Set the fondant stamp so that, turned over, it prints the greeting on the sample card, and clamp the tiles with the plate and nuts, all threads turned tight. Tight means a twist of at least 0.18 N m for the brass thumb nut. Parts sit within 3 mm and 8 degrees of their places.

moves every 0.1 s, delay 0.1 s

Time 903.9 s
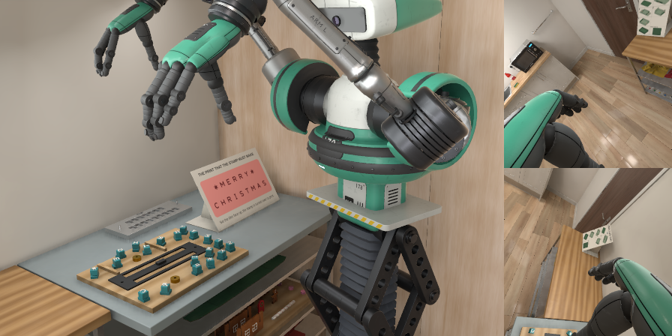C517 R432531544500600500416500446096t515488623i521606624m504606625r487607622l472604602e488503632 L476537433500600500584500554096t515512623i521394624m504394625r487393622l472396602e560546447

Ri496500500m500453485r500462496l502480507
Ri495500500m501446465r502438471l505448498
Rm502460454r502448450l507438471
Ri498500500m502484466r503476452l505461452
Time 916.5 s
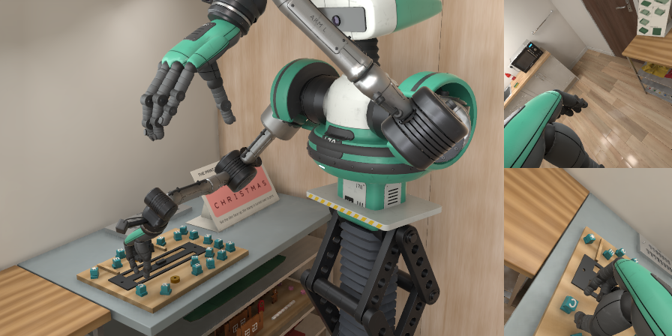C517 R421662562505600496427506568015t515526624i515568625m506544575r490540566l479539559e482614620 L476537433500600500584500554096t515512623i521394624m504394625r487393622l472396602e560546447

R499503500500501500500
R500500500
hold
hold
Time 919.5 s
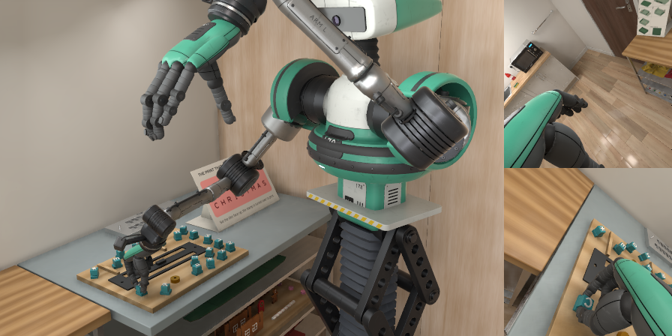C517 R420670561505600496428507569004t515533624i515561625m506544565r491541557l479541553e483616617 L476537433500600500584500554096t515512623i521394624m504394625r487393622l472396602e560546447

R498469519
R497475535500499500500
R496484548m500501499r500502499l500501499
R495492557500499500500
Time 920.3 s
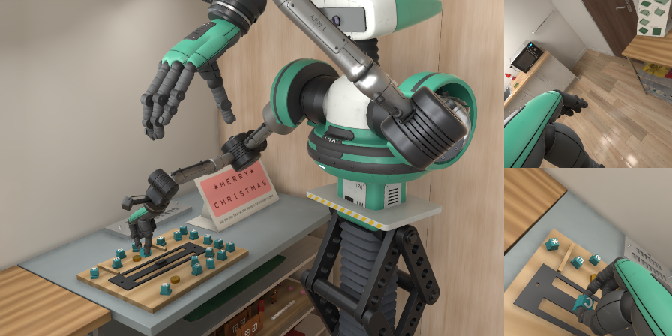C517 R418657591504600496427506568005t515533624i515561625m506545563r490543556l478542551e486605644 L476537434500600500584500554096t515512623i521394624m504394625r487393622l472396602e560546447

R495498559501499500500
R495499559501499500500
R495499559
R495499558500498500500
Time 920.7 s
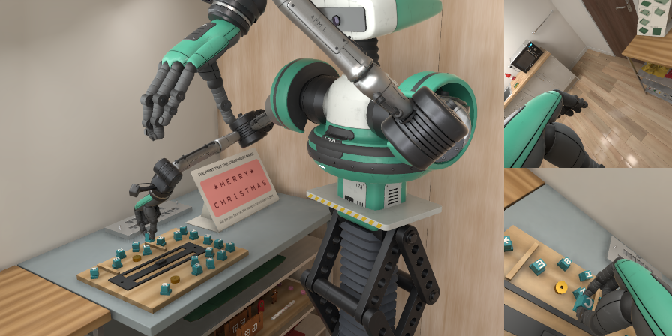C517 R417657614504600496425506566005t515533624i515561625m506545563r490543556l478542551e492591661 L476537433500600500584500554096t515512623i521394624m504394625r487393622l472396602e560546447

R495499558
R496499559
R497499560501499500500
R498499561
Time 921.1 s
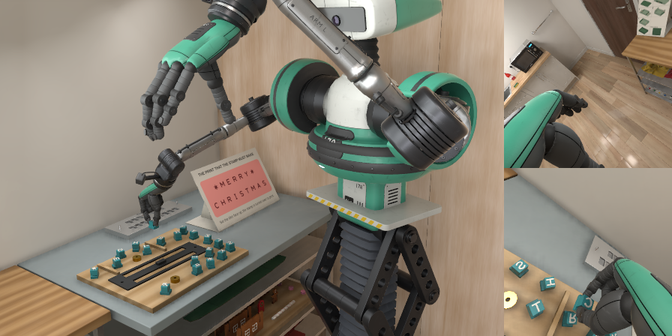C517 R416656637504600496424506564005t515533624i515561625m506545563r490543556l478542551e501583670 L476537433500600500584500554096t515512623i521394624m504394625r487393622l472396602e560546447

R498499560501499500500e529513505
R499499559e527515502
R501500558500499501500
R502500558500498501500e520512499
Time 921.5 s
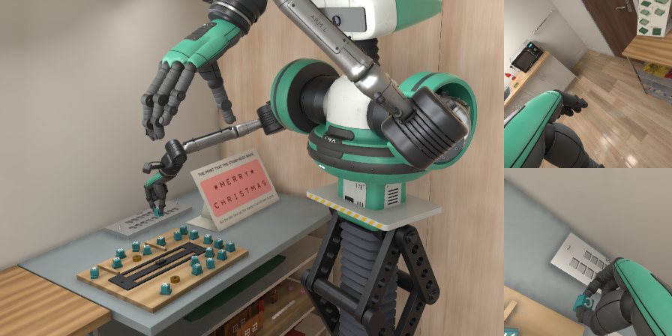C517 R415656661505600496423506563005t515533624i515561625m506545563r490543556l478542551e513588672 L476537433500600500584500554096t515512623i521394624m504394625r487393622l472396602e560546447

R504500558e515509499
R505500557501499500500
R506500555e508504499
R506501549501499501500e505508497
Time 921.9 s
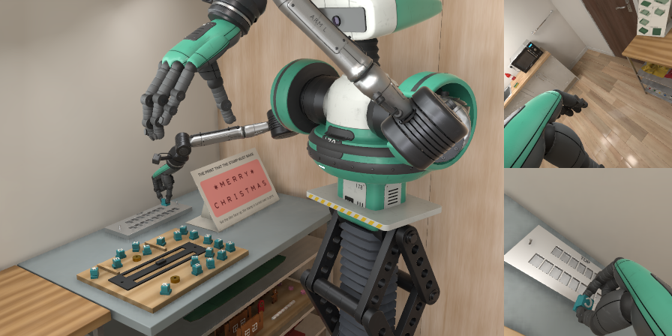C517 R418656684505600496421506562005t515533624i515561625m506545563r490543556l478542551e519591672 L476537434500600500584500554096t515512623i521394624m504394625r487393622l472396602e560546447

R506502542
R505503534501499500500
R504503527
R502505519
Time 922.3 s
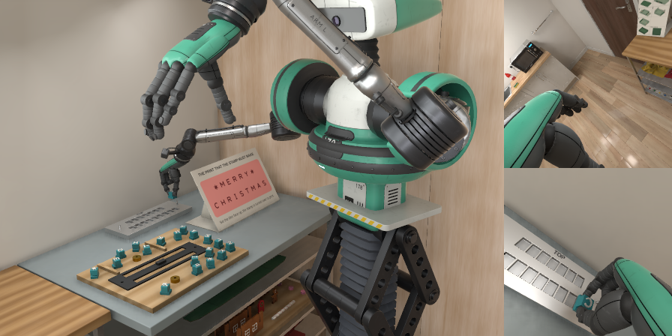C517 R420657702504600497421505561005t515533624i515561625m506545563r490543556l478542551e520592671 L476537434500600500584500554096t515512623i521394624m504394625r487393622l472396602e560546447

R501507513
R501507507
hold
hold
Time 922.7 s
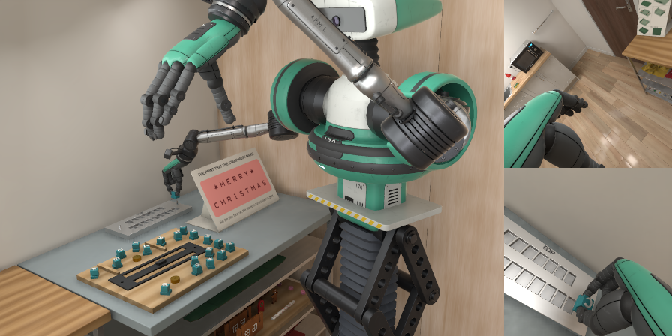C517 R421659708505600497420505560005t515533624i515561625m506545563r490543556l478542551e519592671 L476537434500600500584500554096t515512623i521394624m504394625r487393622l472396602e560546447

hold
hold
hold
R498504499500499500500
R495509497
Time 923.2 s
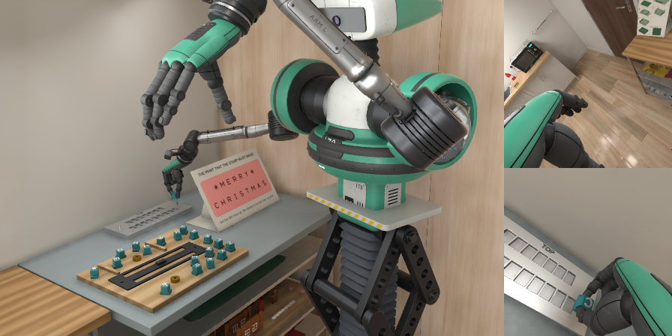C517 R421660708504600497420505560005t515533624i515561625m506545563r490543556l478542551e519592671 L476537433500600500584500554096t515512623i521394624m504394625r487393622l472396602e560546447

R495513497500499500500
R498514498
R500514499
R500511500
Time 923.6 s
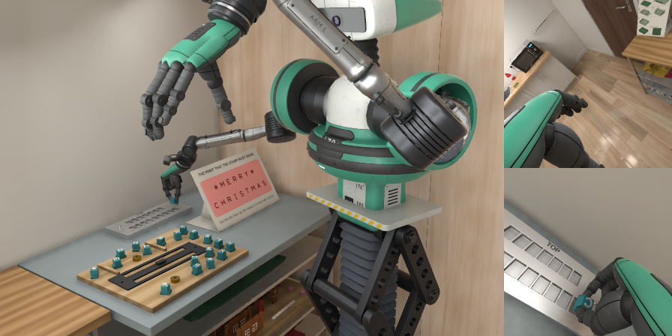C517 R420665707505600497420505559005t515533624i515561625m506545563r490543556l478542551e516594670 L476537433500600500584500554096t515512623i521394624m504394625r487393622l472396602e560546447

R500506500
hold
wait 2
R501500500
R501502501
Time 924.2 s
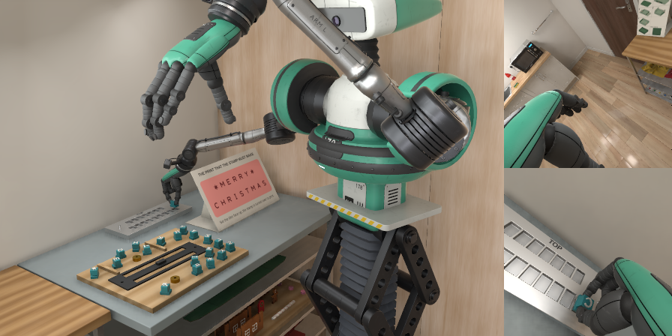C517 R420667707505600497420505559005t515533624i515561625m506545563r490543556l478542551e515595669 L476537433500600500584500554096t515512623i521394624m504394625r487393622l472396602e560546447

R500504503500501500500
R500505503
R500505503
R500504502
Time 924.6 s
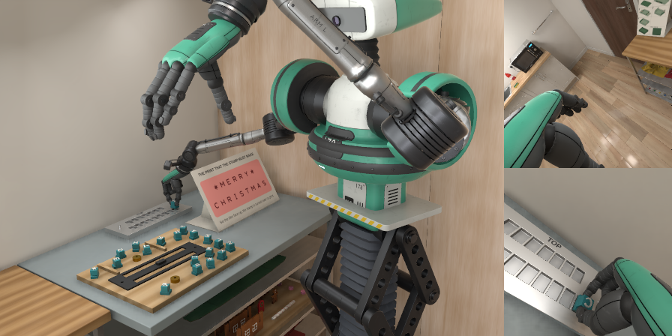C517 R420669708505600497420505560005t515533624i515561625m506545563r490543556l478542551e515595668 L476537434500600500584500554096t515512623i521394624m504394625r487393622l472396602e560546447

R499503502
R500503501
R500504500
R500504499
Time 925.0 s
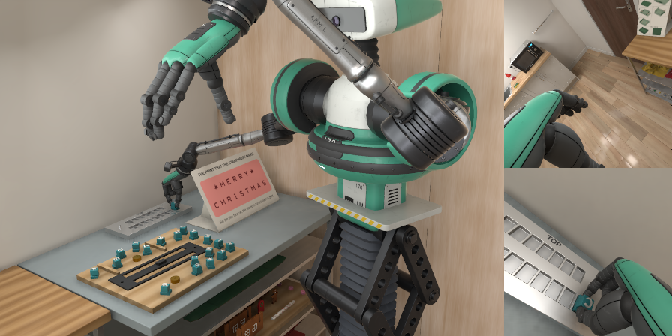C517 R420671709505600497420505560005t515533624i515561625m506545563r490543556l478542551e514596668 L476537433500600500584500554096t515512623i521394624m504394625r487393622l472396602e560546447

R500502500
hold
hold
R500501500
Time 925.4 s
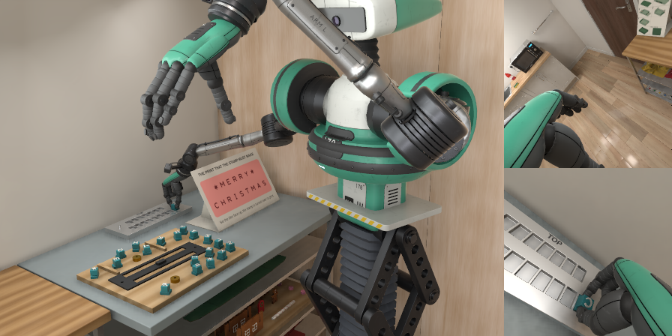C517 R420671709505600497420505560005t515533624i515561625m506545563r490543556l478542551e513596668 L476537434500600500584500554096t515512623i521394624m504394625r487393622l472396602e560546447

Rt501512497i502488496
R500501500t500504499i500496499
Rt500499500i500501500
Ri500501500
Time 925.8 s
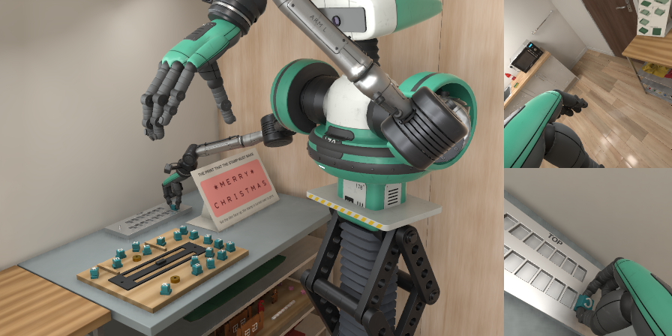C517 R420672709505600497420505560006t515532624i515562625m506545563r490543556l478542551e513596667 L476537433500600500584500554096t515512623i521394624m504394625r487393622l472396602e560546447

Rt500498500i500502500
Rt500498500i500502500
Rt500496500i500504500
Rm500500502r500499502l500499501
Rm500497504r500496504l501497503
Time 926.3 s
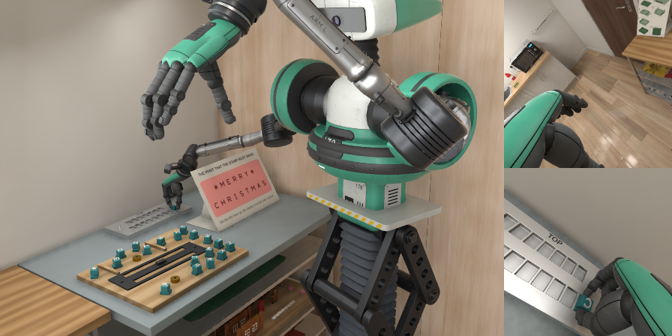C517 R420672709505600497420505560011t515529624i515565625m506545563r490543556l478542551e513596667 L476537433500600500584500554096t515512623i521394624m504394625r487393622l472396602e560546447

Rt501498500m500498507r500499505l500499504
Rm500500505r500499503l500499503
Rt500499500m500500503r500501505l501499505
Rm500500502
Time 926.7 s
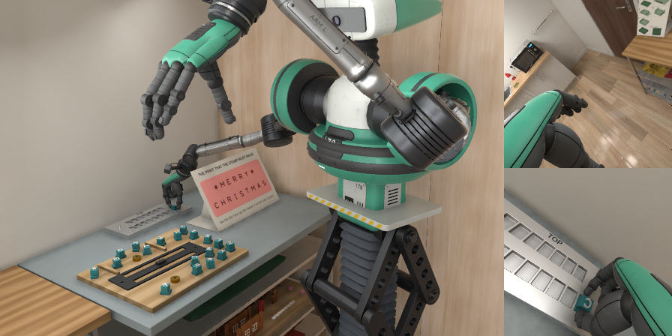C517 R420672709505600497420505560013t515527624i515567625m506543568r490541560l478540554e513596667 L476537433500600500584500554096t515512623i521394624m504394625r487393622l472396602e560546447

Rm500500502l501500504
Rm500500502r500500502
Rm500500502
R500493500m500500502r500499501
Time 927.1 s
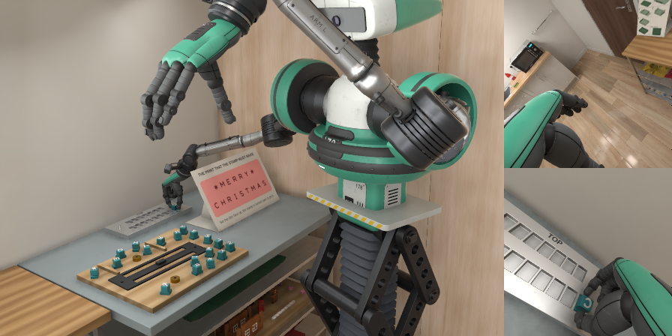C517 R420672709505600497420505560014t515526624i515568625m506543571r490541565l479539559e513596667 L476537433500600500584500554096t515512623i521394624m504394625r487393622l472396602e560546447

R500480500m500500502r500499501
R499471493500502500500m500501502
R497470479500504500500
R494477463500506500500e508496504
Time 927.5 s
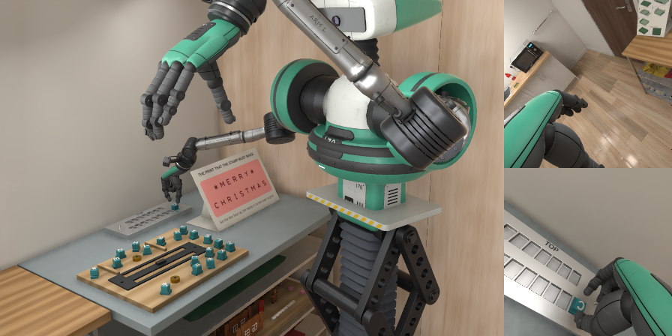C517 R420664707504600497421505562014t515526624i515567625m506543574r490540566l479539560e516594669 L476537434500600500584500554096t515512623i521394624m504394625r487393622l472396602e560546447

R492485450500507500500
R494493442500507500500
R499497439500507501500
R507498440500507501500
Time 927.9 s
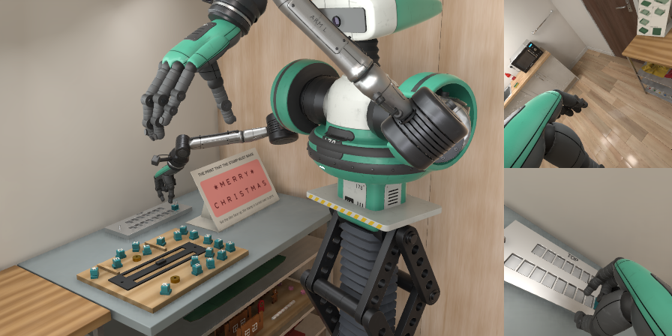C517 R417659687503600498427504569014t515526624i515567625m506544574r490540566l479539560e518595669 L476537433500600500584500554096t515512623i521394624m504394625r487393622l472396602e560546447

R515498442500508500500e506509495
R521499444500508500500e507508496
R526500445500507500500e507508495
R529501446500507499500e508511494
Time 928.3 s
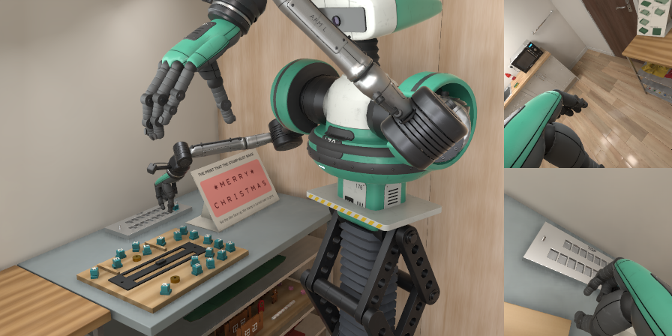C517 R422658664501600498435502576014t515526624i515567625m506544574r490540566l479539560e520599667 L476537434500600500584500554096t515512623i521394624m504394625r487393622l472396602e560546447

R531500448500508499500e507511493
R533500449500508499500e505512492
R535500449500507500500e503511492
R535500449500507500500e500513490
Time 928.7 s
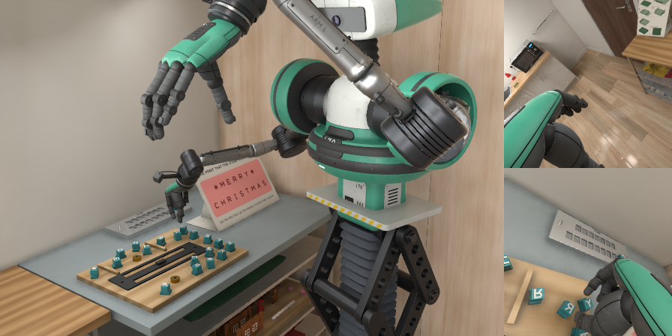C517 R434658643501600499444502583014t515526624i515567625m506544574r490540566l479539560e523603664 L476537433500600500584500554096t515512623i521394624m504394625r487393622l472396602e560546447

R535501450500507499500e497515487
R534501449500507499500e495518483
R534501449500507499500e493520480
R530501457500506499500e494518480
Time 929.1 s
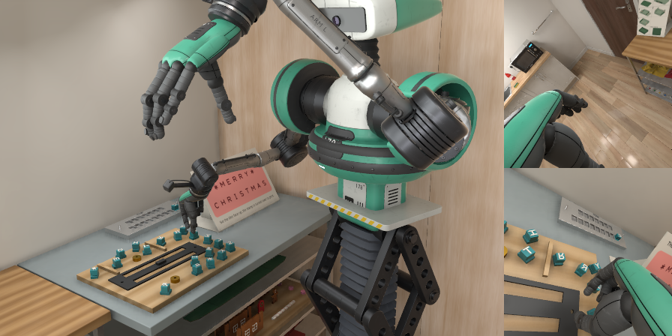C517 R447658622499600499453500588014t515526624i515567625m506544574r490540566l479539560e523609659 L476537434500600500584500554096t515512623i521394624m504394625r487393622l472396602e560546447

R521501471500504499500e495513485
R513501482500503499500
R508501483499502499500e488501496
R507501482e459476513
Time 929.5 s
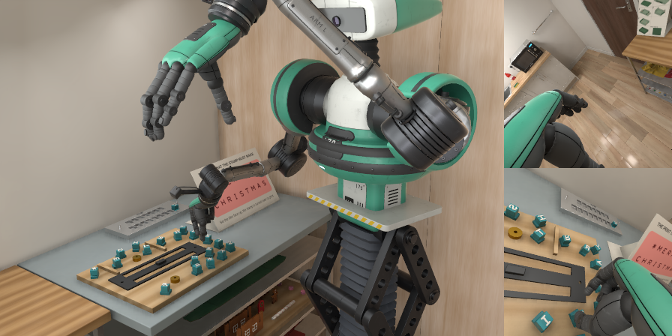C517 R455658611500600499459500591014t515526624i515567625m506544574r490540566l479539560e520615653 L476537433500600500584500554096t515512623i521394624m504394625r487393622l472396602e560546447

R509501485500501499500e440456522
R511502490501503499500e444458515
R513503485500504499500e451468500
R516506478499504499500e452475488
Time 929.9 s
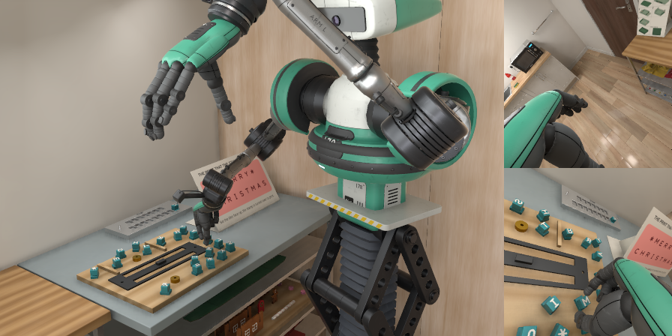C517 R458659604499600500461500592014t515526624i515567625m506544574r490540566l479539560e502603659 L476537434500600500584500554096t515512623i521394624m504394625r487393622l472396602e560546447

R515509479500504499500e461484484
R512513485500503499500e478496484
R507511491500502499500e491502490
hold
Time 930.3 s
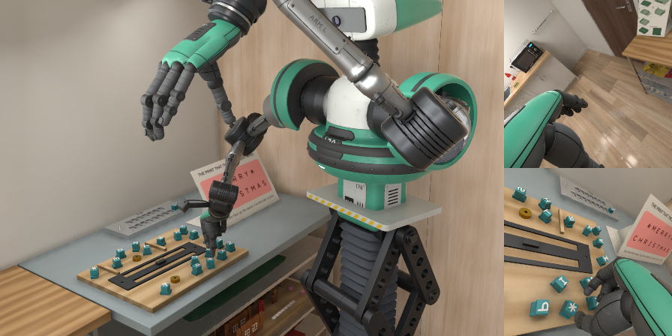C517 R463663597499600500465499594014t515526624i515567625m506544574r490540566l479539560e488597654 L476537433500600500584500554096t515512623i521394624m504394625r487393622l472396602e560546447

hold
hold
hold
R497505498
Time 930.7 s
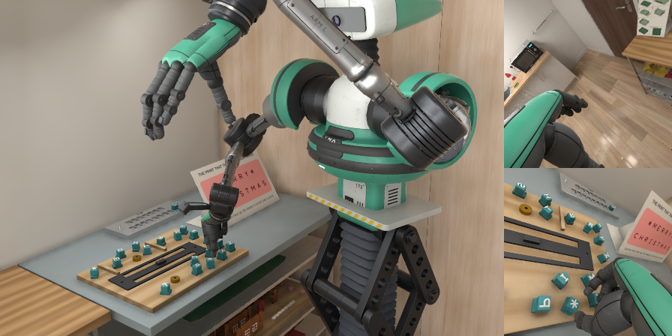C517 R464663596500600500466500594014t515526624i515567625m506544574r490540566l479539560e487598653 L476537434500600500584500554096t515512623i521394624m504394625r487393622l472396602e560546447

R493511498
R494514498
R497513500
R500512500
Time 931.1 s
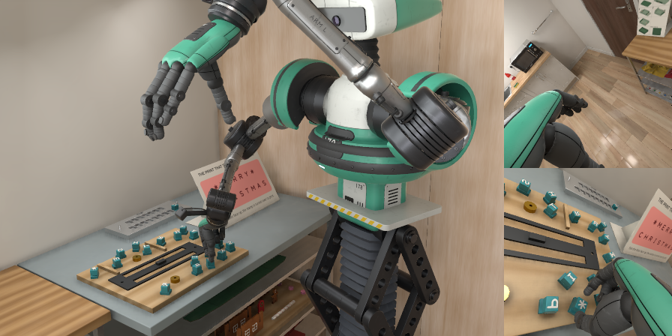C517 R462668596500600500466500594014t515526624i515567625m506544574r490540566l479539560e487599651 L476537433500600500584500554096t515512623i521394624m504394625r487393622l472396602e560546447

R501510500
hold
hold
R500500500
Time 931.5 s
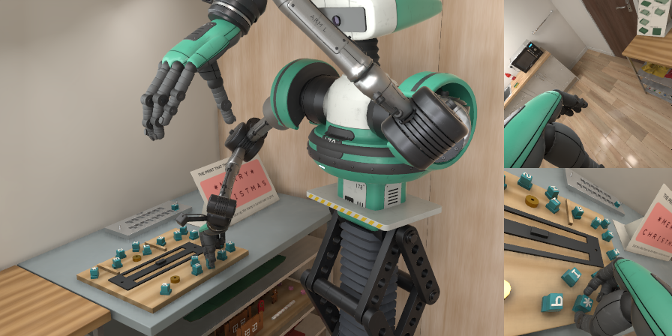C517 R462671596500600500466500594014t515526624i515567625m506544574r490540566l479539560e488601651 L476537433500600500584500554096t515512623i521394624m504394625r487393622l472396602e560546447

Rt500504500i500495500
hold
Rt500504500i500495500
Rt500504500i500495500
Ri500495500
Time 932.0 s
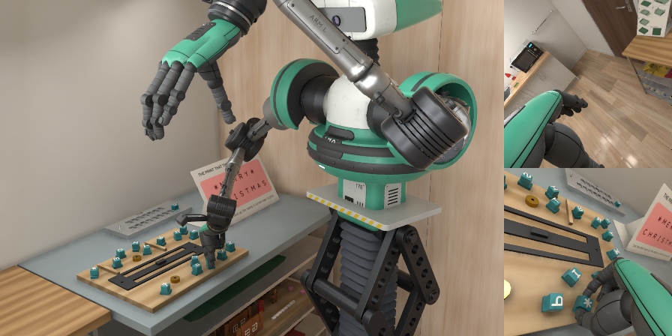C517 R462671596500600500466500594008t515530624i516562626m506544574r490540566l479539560e488601651 L476537433500600500584500554096t515512623i521394624m504394625r487393622l472396602e560546447

Rt500499500i500498500
Rt500506498i501493497m500500499r500500499l500500499
Rt501513496i502487495m500500497r500500497l500500497
Rt502518494i503484494
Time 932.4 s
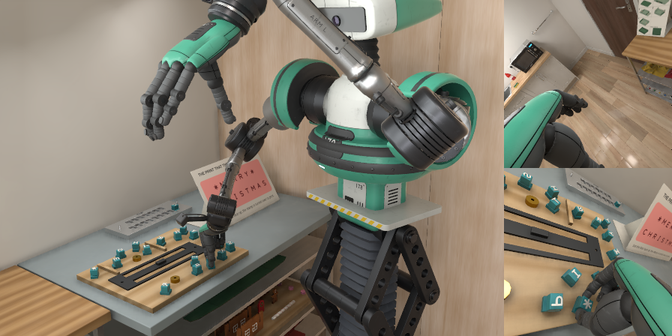C517 R462671596500600500466500594006t515531624i516560625m506544574r490540566l479539559e488601651 L476537433500600500584500554096t515512623i521394624m504394625r487393622l472396602e560546447

Ri503485495m500500497r500500497l501500497
Rm500500497r500500497
Rm500500497r500500497l501501498
Rt502515495i502484494m500500497r500500497l500500498
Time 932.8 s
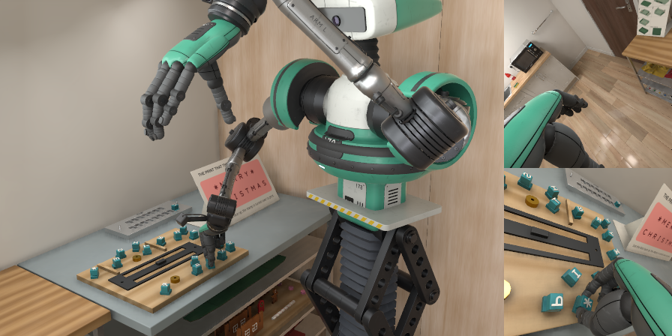C517 R462671596500600500466500594004t515532624i517560625m506544570r490540561l479539556e488601651 L476537433500600500584500554096t515512623i521394624m504394625r487393622l472396602e560546447

hold
Rm500500497r500501497l500500498
R500497500
R500486500m500500497l500501498
R498475502m500500497r499501498
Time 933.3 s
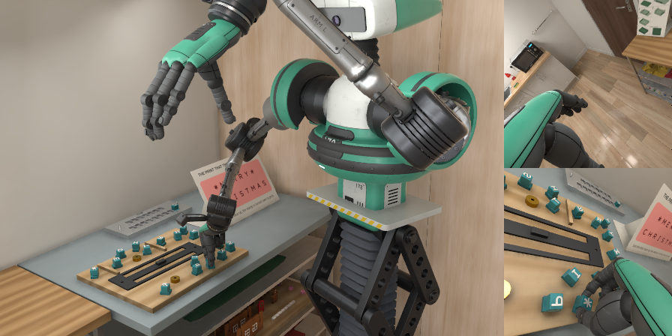C517 R462671596500600500466500594004t515532624i517560625m507544566r490541558l479540553e488601651 L476537433500600500584500554096t515512623i521394624m504394625r487393622l472396602e560546447

R493470511500498500500
R487472522500495500500
R479480535500494499500m500501499r500502499l500501499
R473489544500493499500
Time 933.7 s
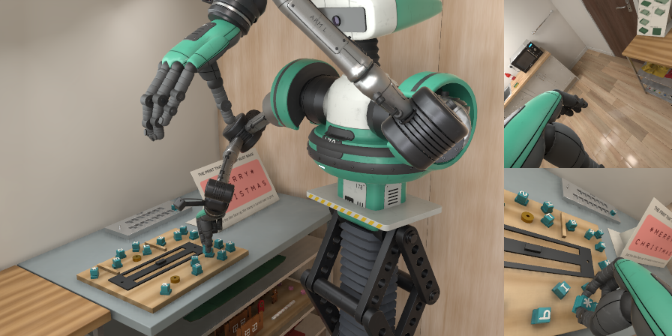C517 R459660600499600500463500593004t515532624i517560625m507544563r490542556l478541552e486592656 L476537433500600500584500554096t515512623i521394624m504394625r487393622l472396602e560546447

R470495548500493500500
R470497548500493500500
R470498548500493500500
R469498549500493500500
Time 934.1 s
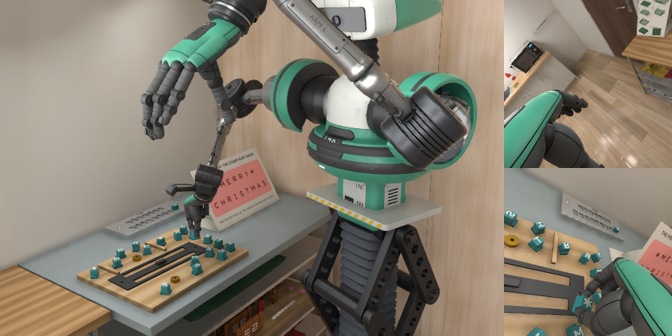C517 R449657618500600500454500589005t515532624i517560625m507545562r490543556l478542551e484566664 L476537434500600500584500554096t515512623i521394624m504394625r487393622l472396602e560546447

R469499549500493500500e501454496
R469499549500493500500e504465497
R470499549500493501500t503515496
R471499549500493501500
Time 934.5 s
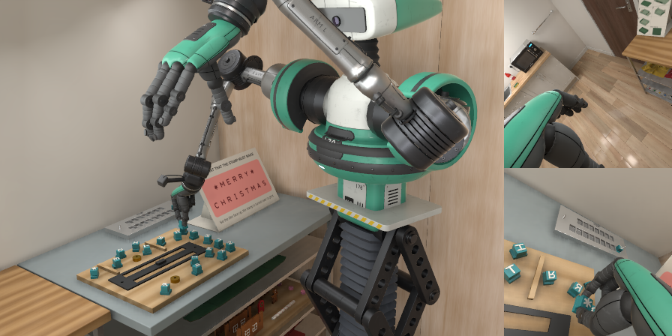C517 R437657638500600500446501584005t515532624i517560625m507545562r490543556l478542551e484546663 L476537433500600500584500554096t515512623i521394624m504394625r487393622l472396602e560546447

R471499549500493500500
R472499549500493500500
R473498550500493501500
R474499551501492501500
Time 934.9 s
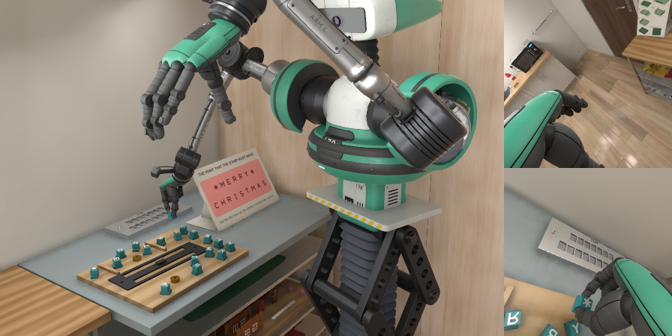C517 R426657658500600499438501578005t516532624i517560625m507545562r490543556l478542551e485540662 L476537433500600500584500554096t515512623i521394624m504394625r487393622l472396602e560546447

R475499552501492500500
R477499552500493500500
R478498552500493501500e494508498
R481499551500493501500
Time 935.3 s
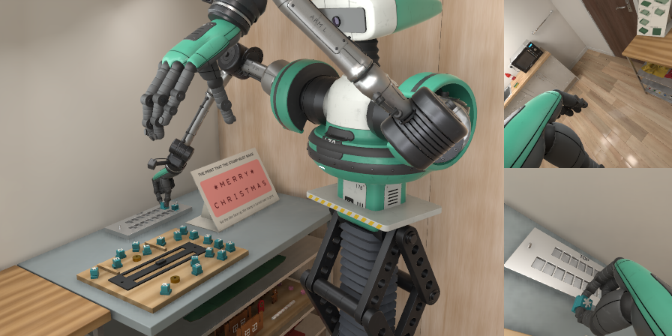C517 R416657679501600499430501571005t516532624i517560625m507545562r490543556l478542551e485541662 L476537433499600500584500554096t515512623i521394624m504394625r487393622l472396602e560546447

R484500544501494500500
R488502535500496500500
R490503530500497500500
R490505529501497501500
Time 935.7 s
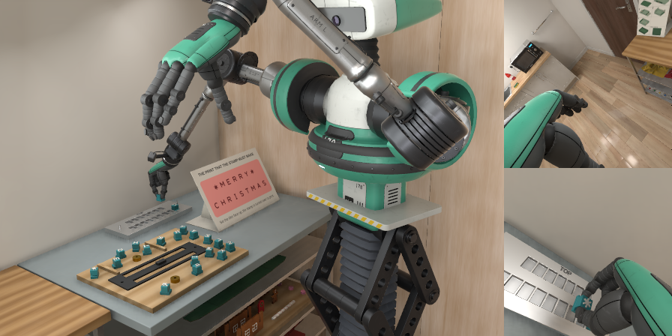C517 R411657697501600499424501565005t516532624i517560625m507545562r490543556l478542551e481546661 L476537434500600500584500554096t515512623i521394624m504394625r487393622l472396602e560546447

R490508527501496501500
R493513521500497501500
R496517513500497500500
R499518508
